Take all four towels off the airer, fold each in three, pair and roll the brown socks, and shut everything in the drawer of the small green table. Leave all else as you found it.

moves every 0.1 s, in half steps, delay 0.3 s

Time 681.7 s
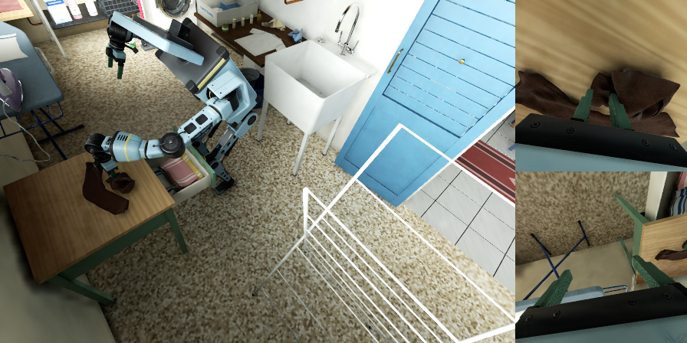C554 R330712553467591474563500423110e333692637 L349767425497600493576497435030e428715435

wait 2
L500504500
L500508500
L500510500500502500500
L500510498
L500510498
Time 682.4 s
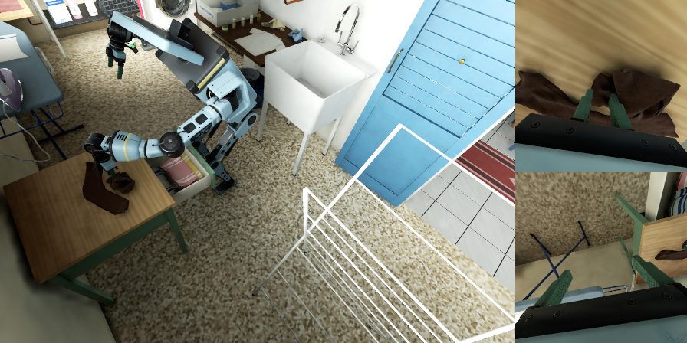C554 R330712553467591474563500423110e333692637 L349767425498600493576497435030e427715436

L500508500
L500508500
L500510500
L500510500
L500510500500500500497
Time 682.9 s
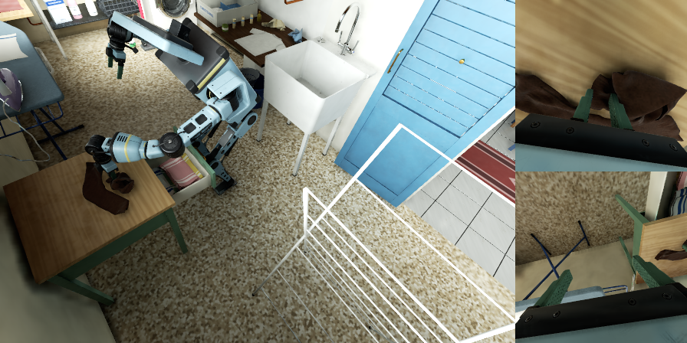C554 R330712553467591474563500423110e333692637 L349770425498600493576497435030e427716436

L500500500500500500508
hold
hold
hold
hold
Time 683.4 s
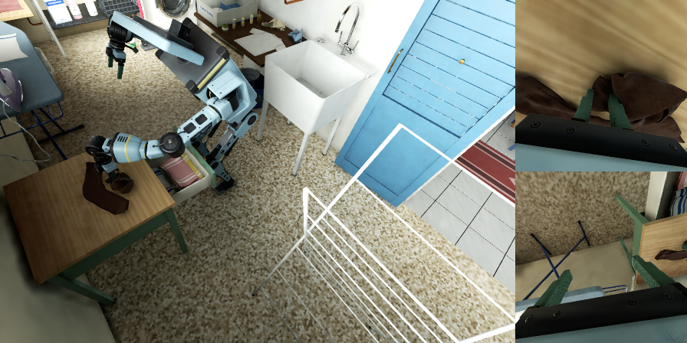C554 R330712553467591473563500423110e333692637 L349770425498600492576496435028e427716436

hold
L500502500
L500504500
L500506500
hold
L500506500500500500496
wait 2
L500508500
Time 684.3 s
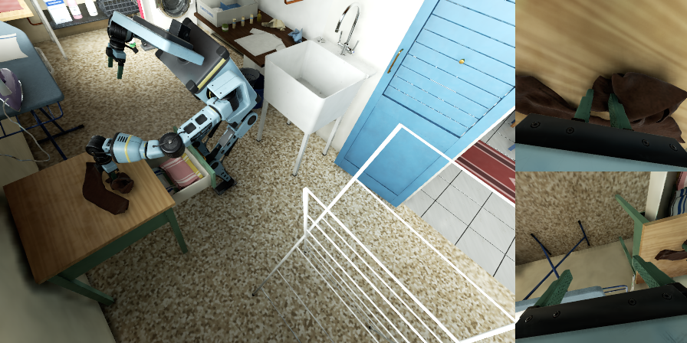C554 R330712553467591473563500423110e333692637 L349771425498600492576496435028e427716436

L500508500500500500496
hold
L498506502502500500496
hold
L498508502500500502497
hold
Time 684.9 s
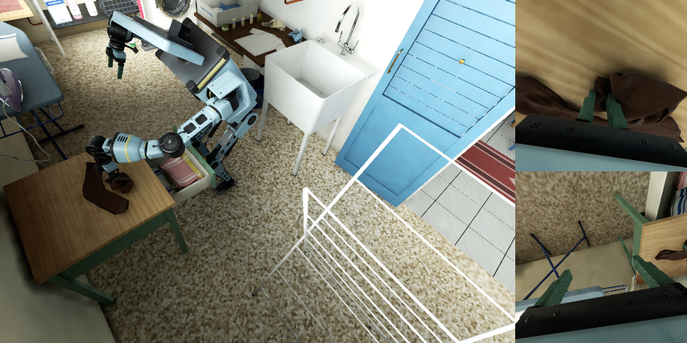C554 R330712553467591473563500423110e333692637 L349771425498600492576496435021e427716436

L500506500502500500495
hold
L498508502500500500497
hold
L500508502500502502497
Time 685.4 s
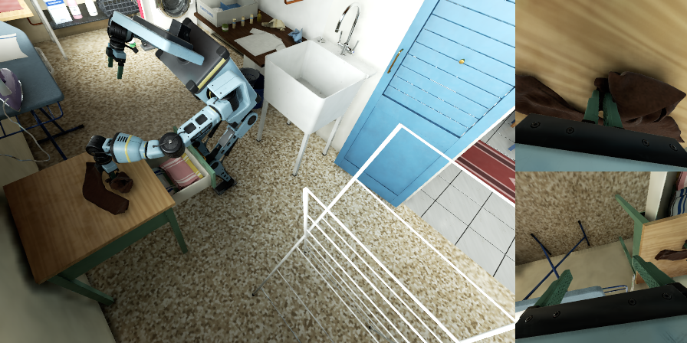C554 R330712553467591473563500423110e333692637 L349771425498600492576496435009e427716436

hold
L500508502502500500500
L500508502502500500504
hold
hold
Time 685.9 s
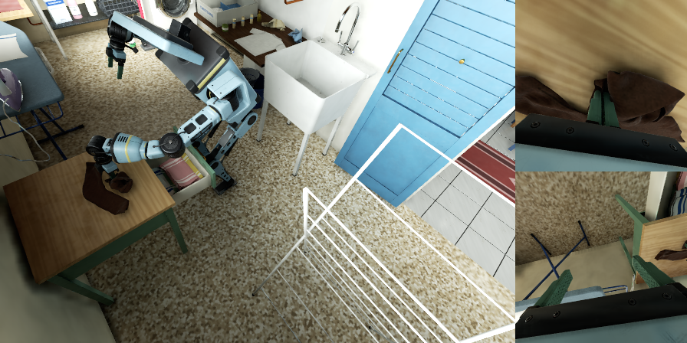C554 R330712553467591473563500423110e333692637 L349771425498600492575496434002e427717436

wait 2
L500494502500500502500
L501486506500502502500
L503478508500502504500
L503474508500502504500
L503474506500502504500
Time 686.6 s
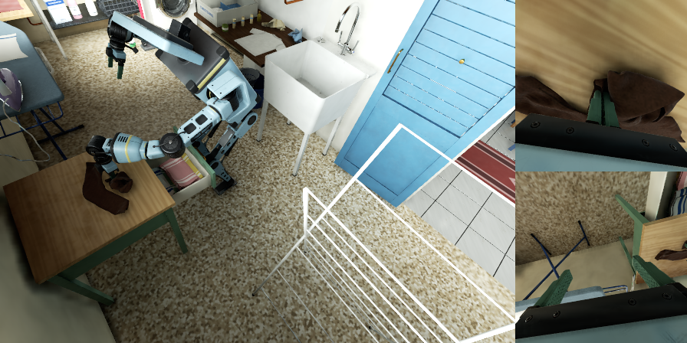C554 R330712553467591474563500423110e333692637 L349770425497600492575497434002e428717436

L501474506500502504500
L503468508498504504500
L507460509496504504500
L507458511495502507500
L507458511495502507500
